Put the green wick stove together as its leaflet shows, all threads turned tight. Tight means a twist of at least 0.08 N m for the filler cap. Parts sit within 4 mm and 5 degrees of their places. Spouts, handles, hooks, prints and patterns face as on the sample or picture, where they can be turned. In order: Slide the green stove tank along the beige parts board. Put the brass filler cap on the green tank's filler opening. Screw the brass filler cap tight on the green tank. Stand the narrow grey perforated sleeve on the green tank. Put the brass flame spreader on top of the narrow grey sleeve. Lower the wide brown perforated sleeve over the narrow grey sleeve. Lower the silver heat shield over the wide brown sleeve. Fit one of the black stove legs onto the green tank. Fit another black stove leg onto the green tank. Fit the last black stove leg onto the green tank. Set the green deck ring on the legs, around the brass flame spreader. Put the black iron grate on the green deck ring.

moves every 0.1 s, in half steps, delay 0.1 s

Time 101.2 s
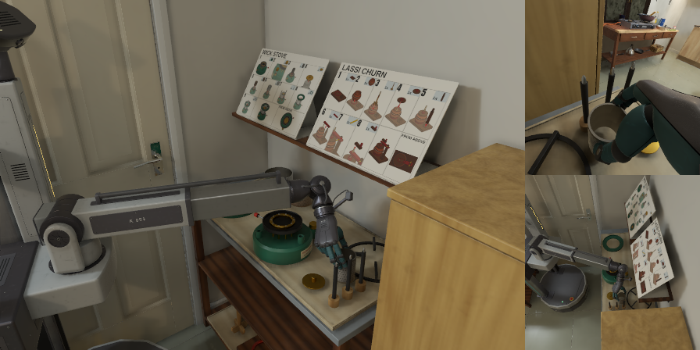C526 R557689489545588483466499406060t516508623i524583623m506582623r492529565l484530556e517646520

Re500506502
Rt500520497e502506502
R500500500e500506500
Re502506498
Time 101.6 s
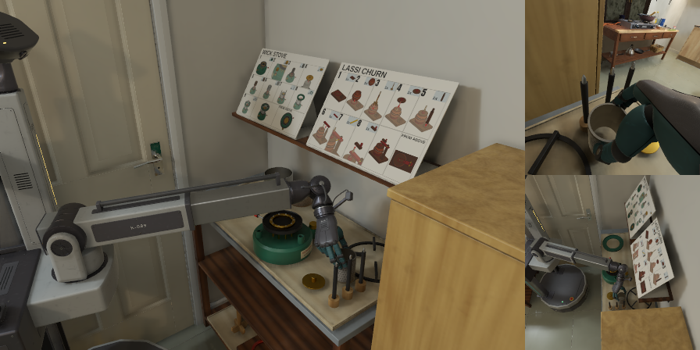C526 R558689489545588483466499406060t516508623i524583623m506582623r492529565l484530556e517647520

hold
Re502502500
hold
hold
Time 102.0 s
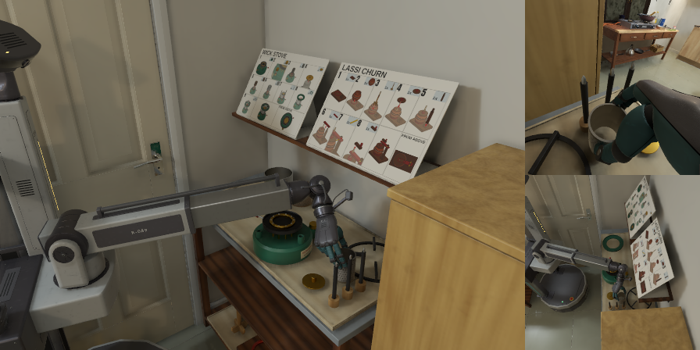C526 R557689489545588483466499406060t515508623i524583623m506583623r492529565l484530556e517648520

hold
hold
R494494504500496500500
R488486510500488500500
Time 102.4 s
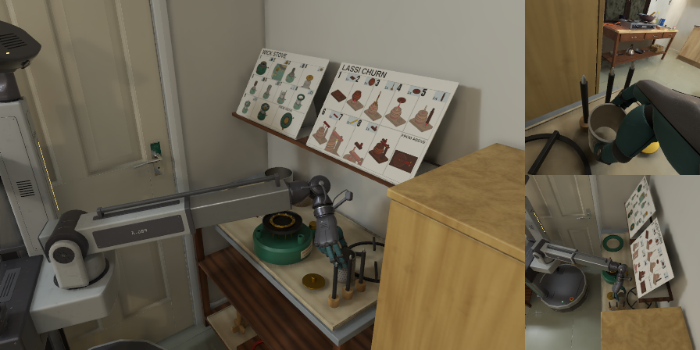C526 R557689489545588483466499406060t515508623i524583623m506583623r492529565l484530556e517648520

R482476516500482500500
R476468522500476500500
R470460528500470500500t502520497
R466458530500468500500
